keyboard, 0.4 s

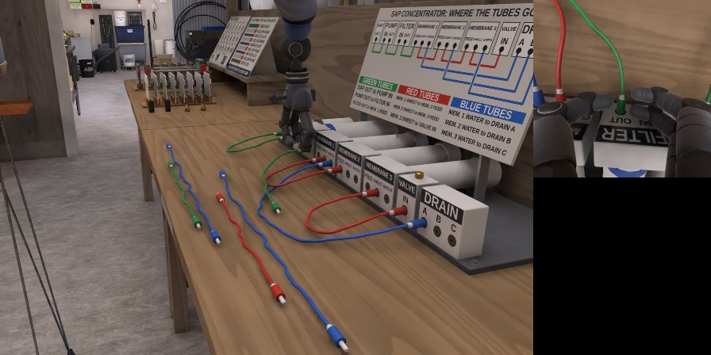R 89 340 1263, 4 100 1, -35 1 94, 23, tips 0 -23 158, 15 22 160, -15 22 160. Base. Camera 391, 0 32 95, 100 0 0

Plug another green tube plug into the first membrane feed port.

> a37 r45 s36 e17 j2 x1 B 0 0 -0.1
